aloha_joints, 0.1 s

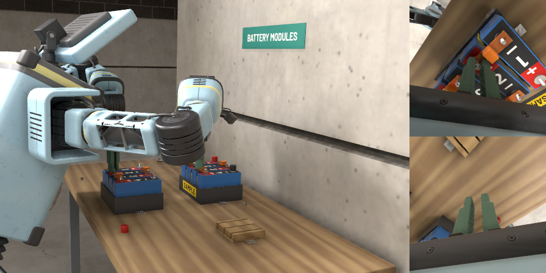R joints 116 81 -71 126 101 -105 93, 370 -385 197, 0 0 -100, -73 -68 0, 13. L joints 138 8 -104 121 -77 71 31, 317 -16 120, 0 0 -100, 98 21 0, 9. Torso joints 402. Base. Camera -468 -1329 495, 66 73 -17, 74 -67 3
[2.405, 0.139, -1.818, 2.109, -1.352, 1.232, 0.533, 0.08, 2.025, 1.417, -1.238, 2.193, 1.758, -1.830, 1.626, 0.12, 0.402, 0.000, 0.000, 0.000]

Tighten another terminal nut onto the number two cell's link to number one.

[2.363, 0.145, -1.786, 2.102, -1.368, 1.275, 0.022, 0.00, 2.024, 1.417, -1.239, 2.193, 1.757, -1.830, 1.625, 0.12, 0.403, 0.000, 0.000, 0.000]
